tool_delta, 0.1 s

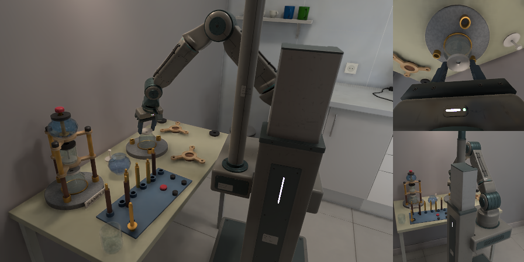R -205 521 1074, -21 94 27, -79 0 -61, 54. Base. Camera 622, 2 44 90, 100 -4 0

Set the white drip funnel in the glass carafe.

R500500501500500500497 B500500500
